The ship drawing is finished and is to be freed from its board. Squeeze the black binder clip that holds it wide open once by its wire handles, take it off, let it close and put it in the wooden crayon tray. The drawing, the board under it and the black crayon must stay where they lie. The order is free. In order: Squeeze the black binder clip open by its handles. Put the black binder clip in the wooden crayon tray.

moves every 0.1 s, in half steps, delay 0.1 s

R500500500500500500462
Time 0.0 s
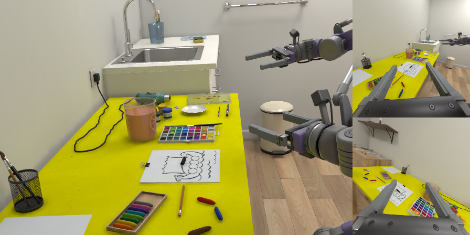C518 R561571614409507459458479588080e681531565 L544574465458507590590489543080e631535484

R491504496
R475512486498502500500
R456522477499504498500
R442530469499504496500
R429536464499506496500
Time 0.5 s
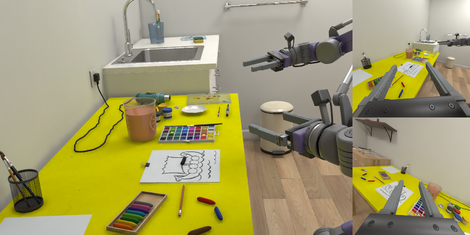C518 R554575610408508461460480589042e681530569 L544574465458507590590489543080e631535484

R423540461499508496500
R420542458501510496500
R420544458501514496500
R419544460499516496500
R419544462499516498500
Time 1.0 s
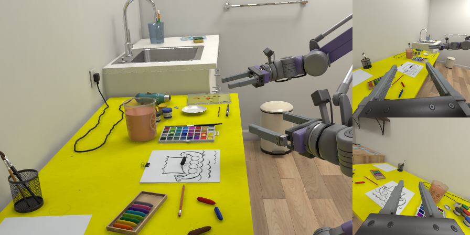C518 R532586598405511470468481593042e675527583 L544574465458507590590489543080e631535484

R421544462498518500500
R421544462498520500500
R421546462497522495500
R422550464494522490500
R437542470495518488500
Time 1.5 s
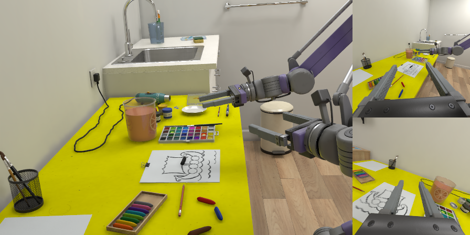C518 R510599588402512487486485598042e654529591 L544574465458507590590489543080e631535484

R460528480497514489500
R473520485498510491500
R477520486498508491500
R475520486498506489500
R471522485497506487500
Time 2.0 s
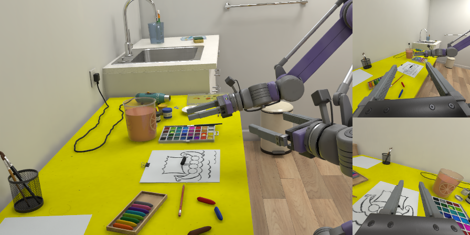C518 R500607583402521498496488599042e642533590 L544574465458507590590489543080e631535484

R462534480497510479500
R451544474496512472500
R447548473497510468500
R451550474498508467500
R453552472498508467500
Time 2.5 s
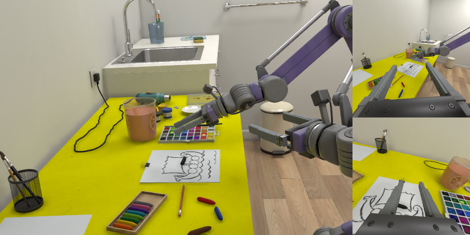C518 R487617576410544506502491600042e632537587 L543574465458507590590489543080e631535484

R454552470497506468500
R455552475500504473500
R458550477502502482500
R465540481
R475530486500500498500
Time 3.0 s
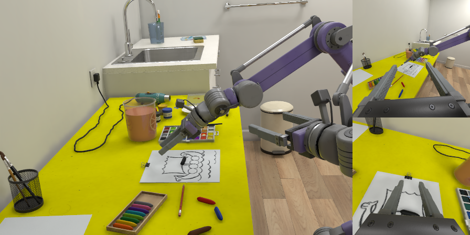C518 R475632569424564510504490599042e617549582 L543574465458507590590489543080e631535484

R485520492
R493512496
R497504497
hold
hold
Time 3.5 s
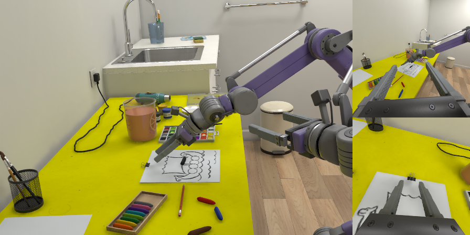C518 R472636567424564510504490599042e612553581 L544574465458507590590489543080e631535484

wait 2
R490500508
R480502516
R471502520
R466502522
R463506524
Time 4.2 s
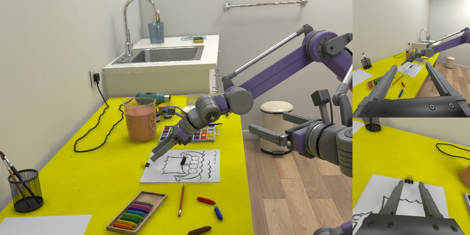C518 R468636570424564510504490599042e610556582 L544574465458507590590489543080e631535484

R465508524500502500500
R473512518
R483514510
R493514504
R498512501
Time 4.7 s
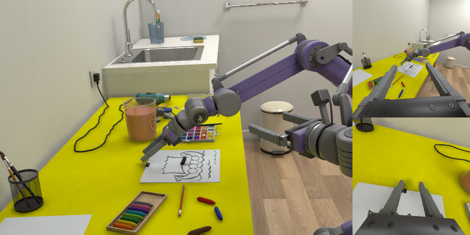C518 R460639575424564510505490599042e604562582 L543574465458507590590489543080e631535484

R500508500
R500506500
hold
hold
hold
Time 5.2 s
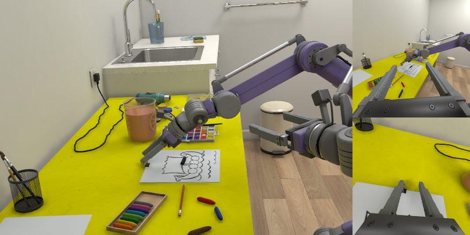C518 R460640575424564510505491599042e603563583 L544574465458507590590489543080e631535484

hold
hold
R496512501
R493518502
R489524503
